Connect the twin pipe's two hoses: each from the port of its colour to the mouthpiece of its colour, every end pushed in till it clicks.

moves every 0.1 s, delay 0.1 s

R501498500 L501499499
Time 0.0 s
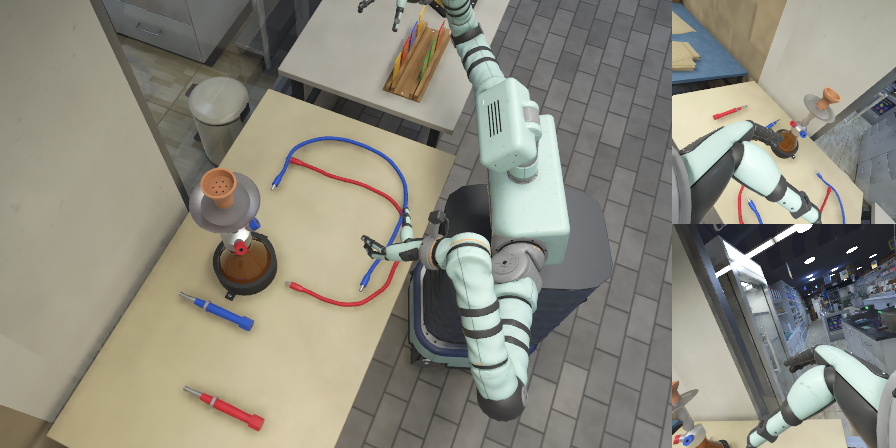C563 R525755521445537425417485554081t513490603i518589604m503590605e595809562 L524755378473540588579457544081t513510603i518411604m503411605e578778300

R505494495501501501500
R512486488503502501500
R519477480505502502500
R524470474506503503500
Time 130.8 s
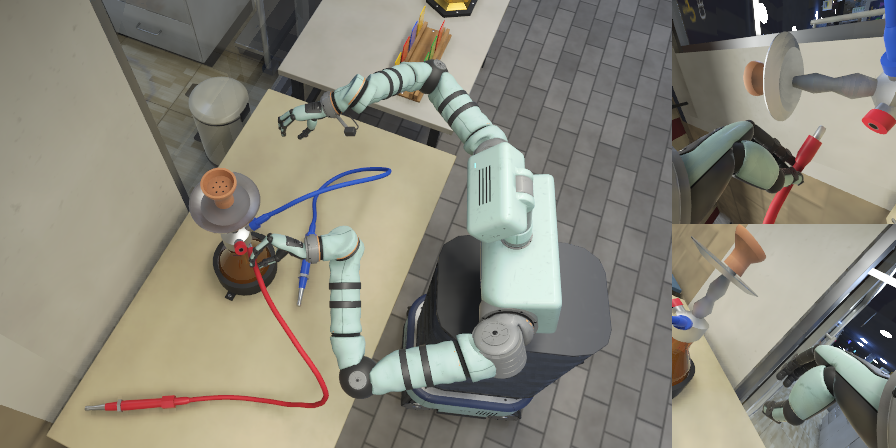C563 R472796464457590490410457499030t513518604i518561605m503561605e564798512 L453799376422544455560572467007t514476605i518455606m503458607e513817317

L491517505494497499500
L492513508495497499500
L495506506496498500500
hold
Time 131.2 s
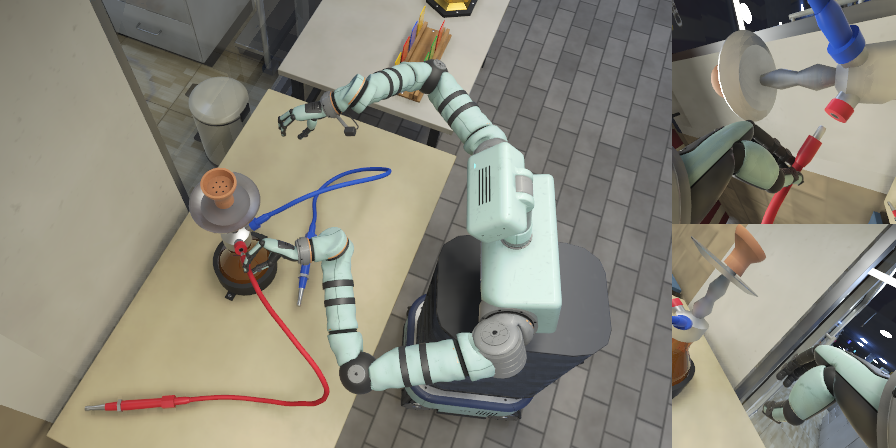C563 R472796464457590490410457499030t513518604i518561605m503561605e564798512 L448806378425541447563569464007t514476605i518455606m503458607e513818321

hold
hold
hold
hold
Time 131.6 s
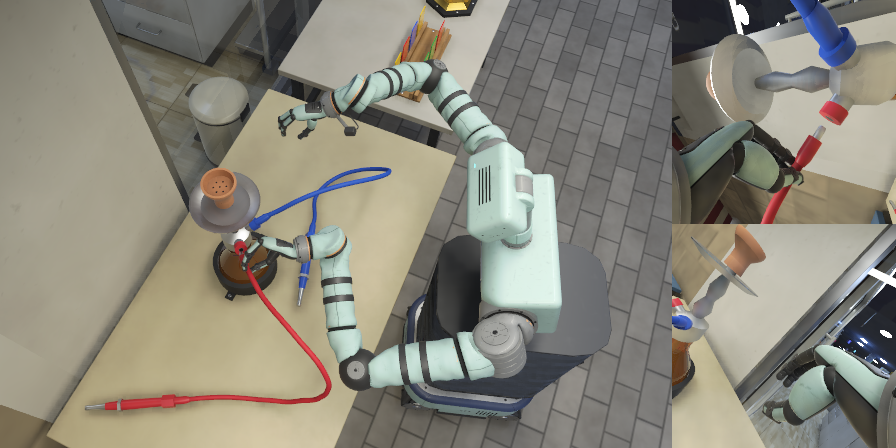C563 R472796464457590490410457499030t513518604i518561605m503561605e564798512 L448806378425540447563569463007t514476605i518455606m503458607e513818321

hold
hold
hold
L501498501499501499500
L501498502497502498500
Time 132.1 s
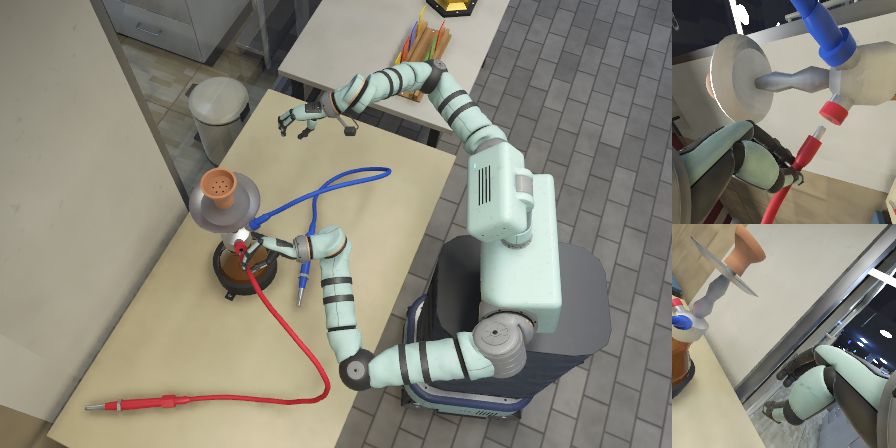C563 R472796464457590490410457499030t513518604i518561605m503561605e564798512 L448806378425540447563569463007t514476605i518455606m503458607e513818321

L501499503496501497500
L500499502497501498500
L501498501
hold
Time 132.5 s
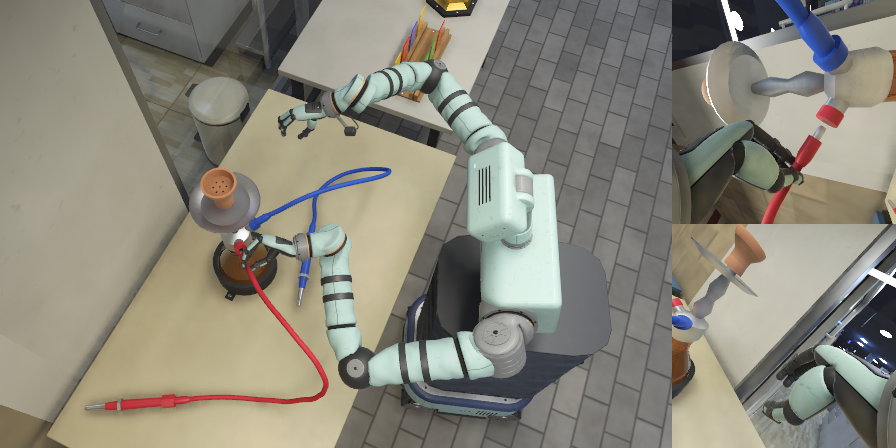C563 R472796464457590490410457499030t513518604i518561605m503561605e564798512 L448806380425540446564565459006t514476605i518455606m503458607e513817322

L501498499
hold
hold
hold
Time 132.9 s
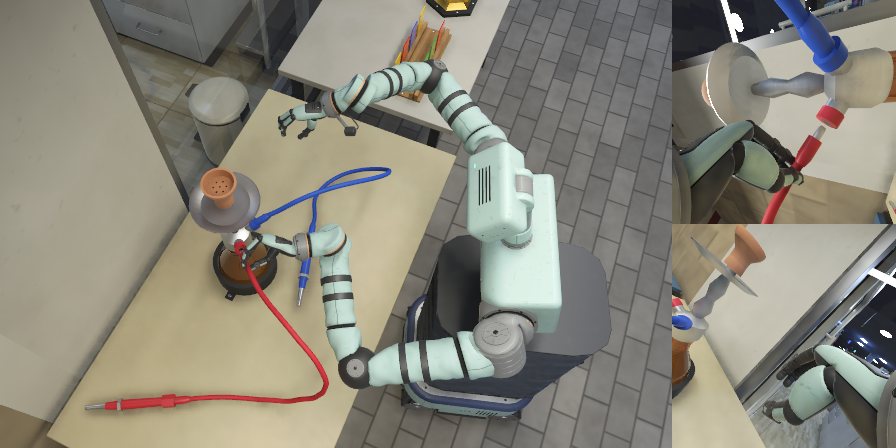C563 R472796464457590490410457499030t513518604i518561605m503561605e564798512 L448806380425540447564565459006t514476605i518455606m503458607e513817322

hold
L502498498
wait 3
L500501503499500499500
L498503507
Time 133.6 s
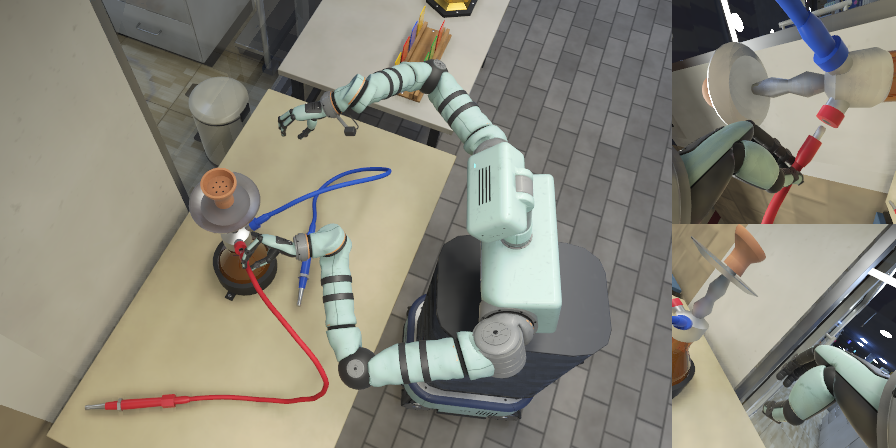C563 R472796464457590490410457499030t513518604i518561605m503561605e564798512 L448806380425540446564565459006t514476605i518455606m503458607e513817323

L498503508
L498503508
L498504508
L498505509
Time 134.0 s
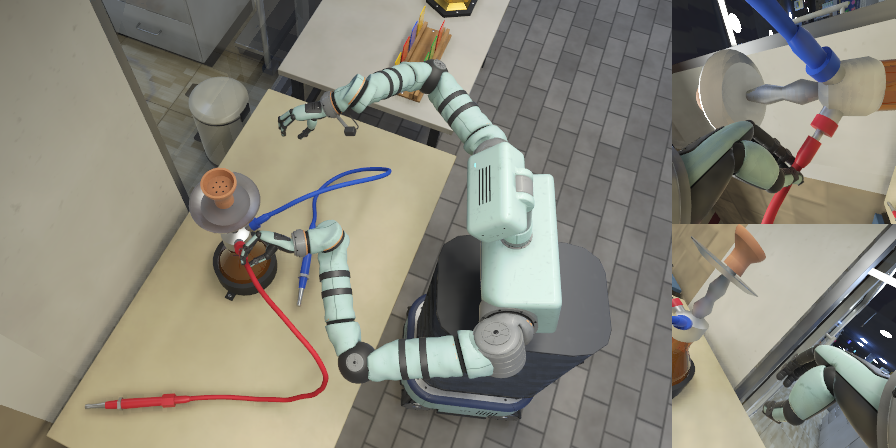C563 R472796464457590490410457499030t513518604i518561605m503561605e564798512 L447808383426540446565564459006t514476605i518455606m503458607e513817326

L497504509e499497508
L498505510e499497508
L498505509e500499506
hold
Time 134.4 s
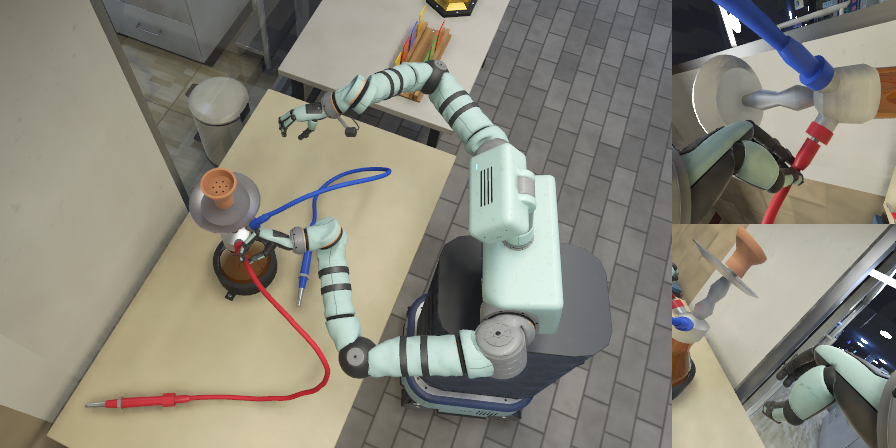C563 R472796463457590490410457499030t513518604i518561605m503561605e564798512 L446810386426539446564564459006t514476605i517455606m503458607e513816329

hold
hold
L501501502
L502499499
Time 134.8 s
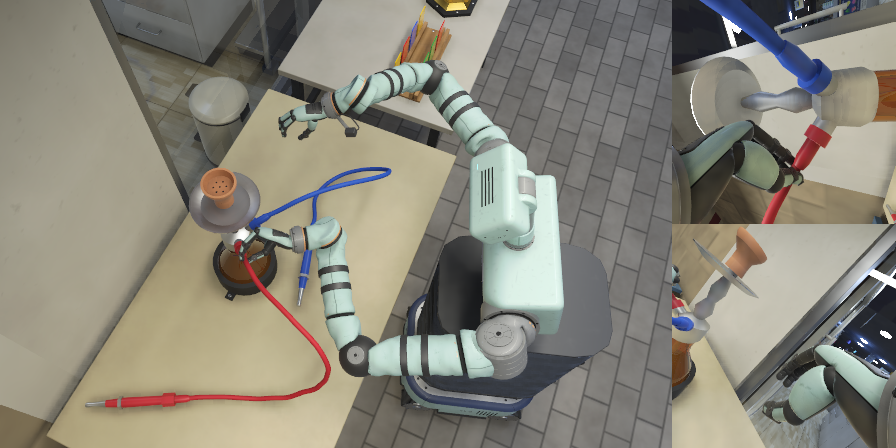C563 R472796463457590490410457499030t513518604i518561605m503561605e564798512 L446810386426539446564564459006t514476605i517455606m503458607e512816329

L502498498
L503497497
L503497497
hold
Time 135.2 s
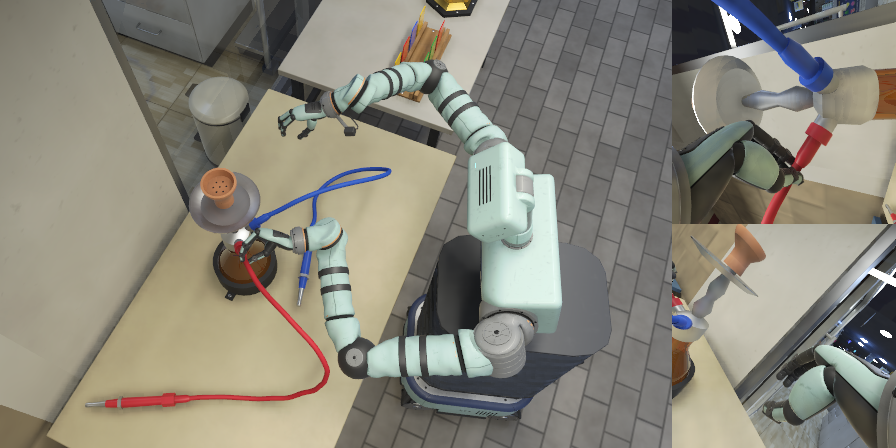C563 R472796464457590490410457499030t513518604i518561605m503561605e564798512 L446809385426540446565564458006t514476605i517455606m503458607e512816327

hold
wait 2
L502497497
hold
hold
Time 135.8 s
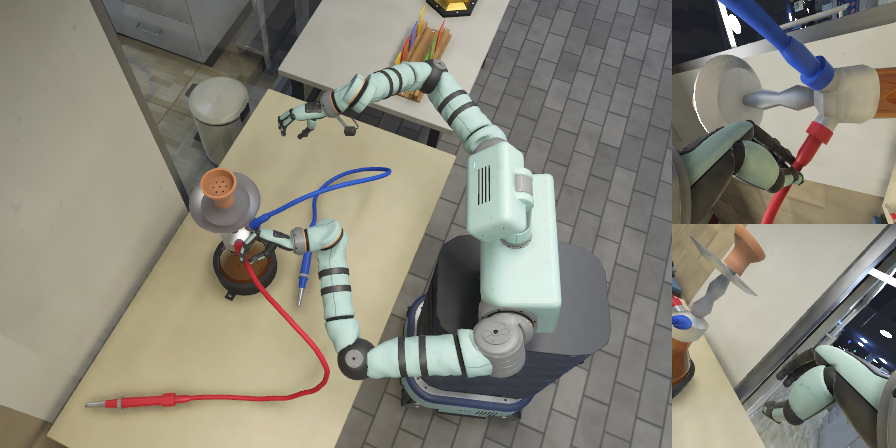C563 R472796464457590490410457499030t513518604i518561605m503561605e564797512 L446809385426540446565564458006t514476605i518455606m503458607e513817327

Rt500497500i500503500m500503500 Lt507448466i496535477
Rt500491500i500509500m500509500 Lt504457477i498525485m501511491
Rt500488500i500512500m500512500 L502498497t500483494i500501497m500493498
Lt499504499i500486499m500481500
Lt499508499i500485498m499483498
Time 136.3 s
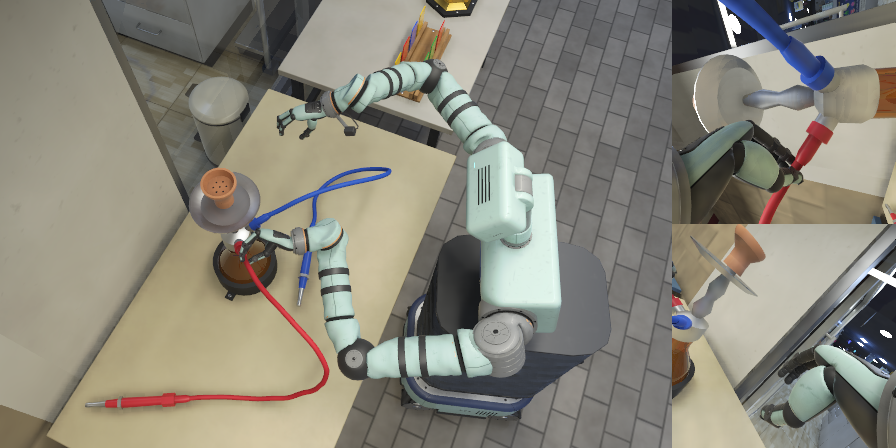C563 R472796464457590490410457499049t513509604i518570605m503570605e564797512 L446809385426540446565564458009t514473605i518451606m504453606e513817326

L502497499t498511499i499487498m500487499
Lt497508499i500494500m500496499
hold
L502499500t499500501i500502501
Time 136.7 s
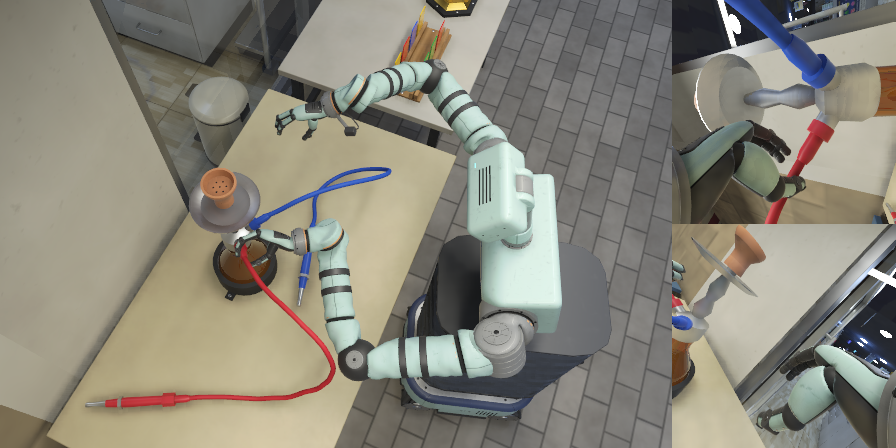C563 R472796464457590490410457499055t513506604i518573605m503573605e564798512 L447809384426540446564564458033t513484604i518438605m503439605e513817326

L512498502t500498500
L523499505501500500500t501497500i500501500
L532504505e504516504
L538510501502501500500t500503500i500496500m500497500e507522501
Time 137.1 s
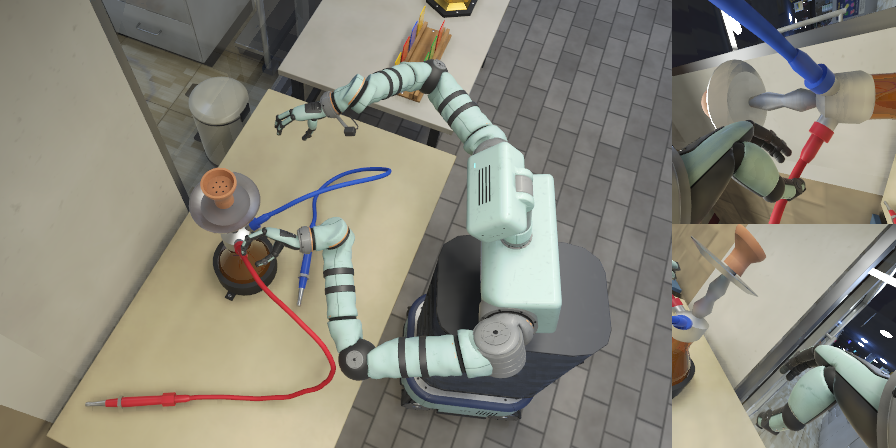C563 R472796464457590490410457499055t513506604i518573605m503573605e564798512 L453809386426540447564564459031t513483604i518440605m503439605e514821328

L539515497506502498500t500509500i500490500m500491500e511530497
L539518494511503495500t500512500i500488500m500488500e515534496
L537520492513504494500e517534494
L533519491514504494500e517531492
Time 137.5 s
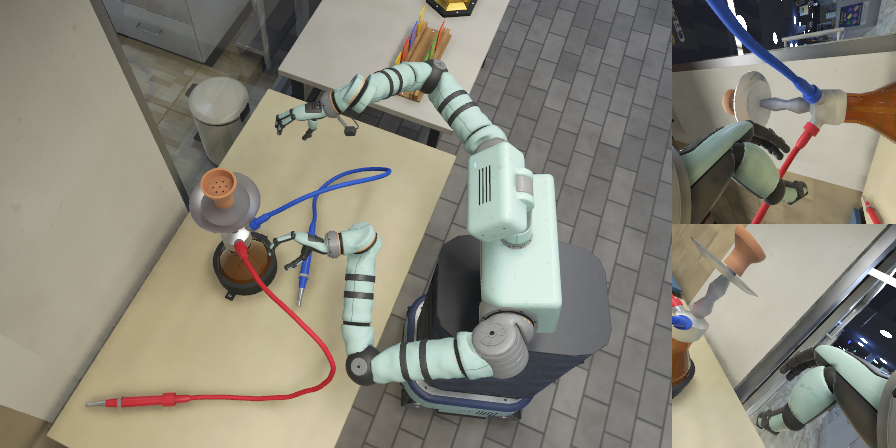C563 R472796464457590490410457499055t513506604i518573605m503573605e564798512 L470817385425550456566566463049t513491604i518429605m503430605e520836325

L531519491514504494500e518529491
L530519490514504494500e521529490
L532521489513504494500e523528488
L533523489511503495500e523526486
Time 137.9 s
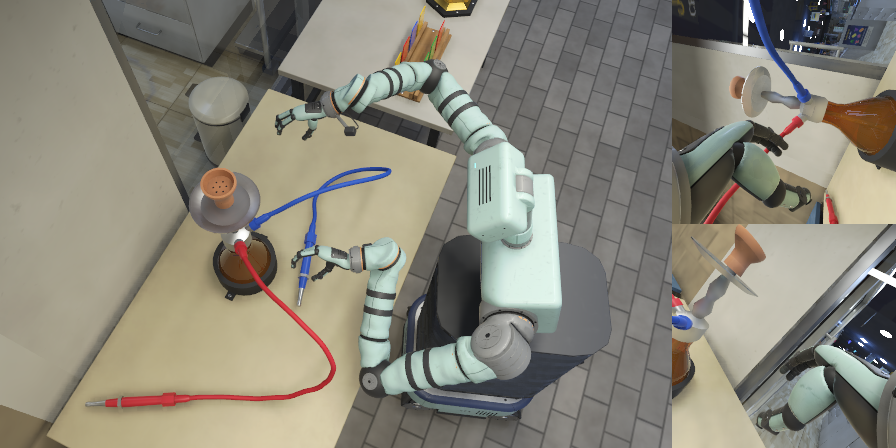C563 R472796464457590490410457499055t513506604i518573605m503573605e564798512 L484827382428564473569566472055t513495604i518427605m503427605e529849320

L527519491507502497500e520519488
L519514493503501498500e514512492
L511508496e507506496
hold
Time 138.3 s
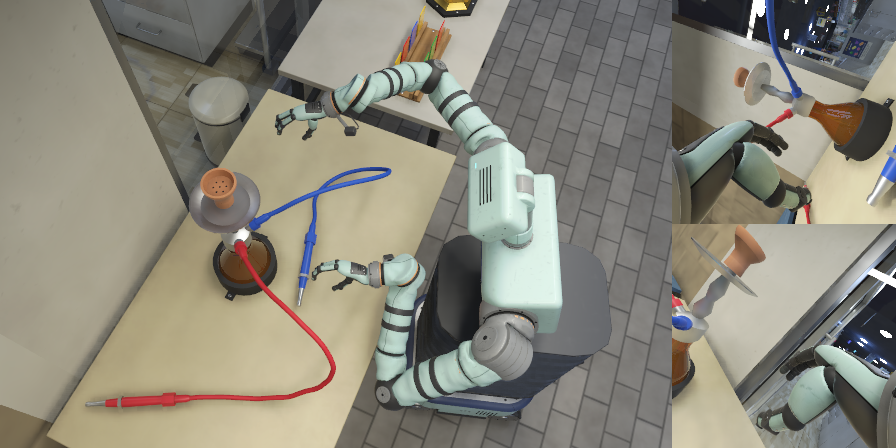C563 R472796464457590490410457499055t513506604i518573605m503573605e564798512 L494835379430569482571566476055t513495604i518427605m503427605e536855316

L501499500501499500500
hold
L501498499500500500500
hold
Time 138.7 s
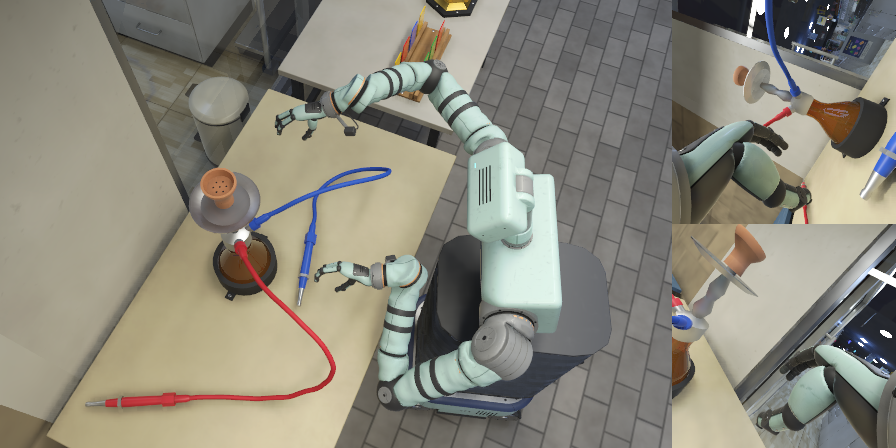C563 R472796464457590490410457499055t513506604i518573605m503573605e564798512 L495835379430569481572566477055t513495604i518427605m503427605e536855317

hold
L500499499
L499499500
L500499500
hold
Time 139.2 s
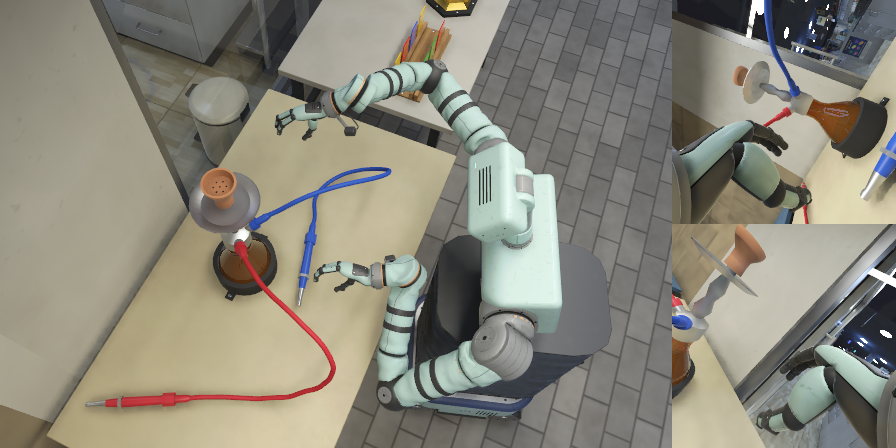C563 R472796464457590490410457499055t513506604i518573605m503573605e564798512 L494835379430569481572566477055t513495604i518427605m503427605e536855317

hold
hold
hold
hold
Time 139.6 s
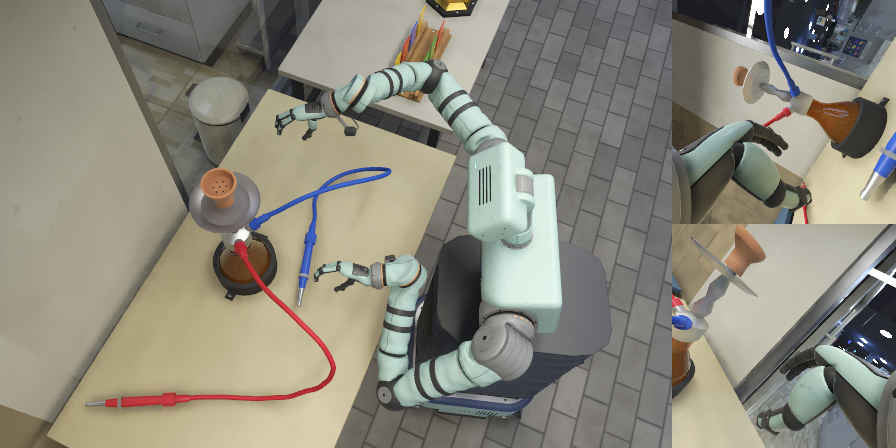C563 R472796464457590490410457499055t513506604i518573605m503573605e564798512 L494835379430569481572566477055t513495604i518427605m503427605e536855317

hold
hold
hold
hold
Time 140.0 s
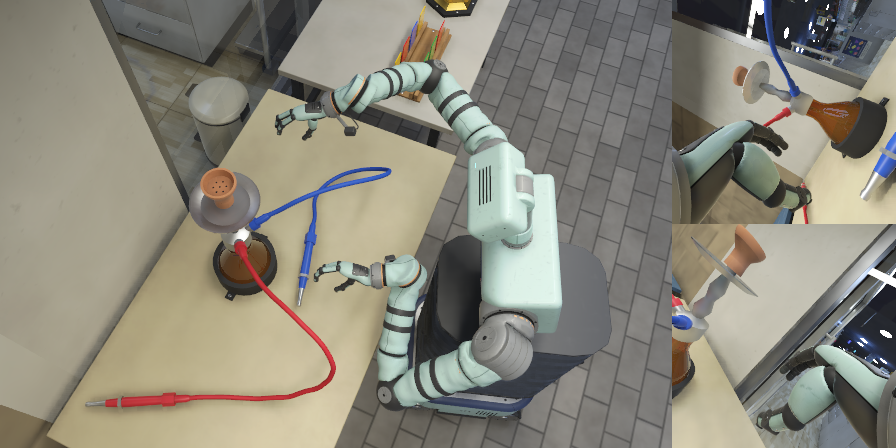C563 R472796464457590490410457499055t513506604i518573605m503573605e564798512 L494835379430569481572566477055t513495604i518427605m503427605e536855317

done
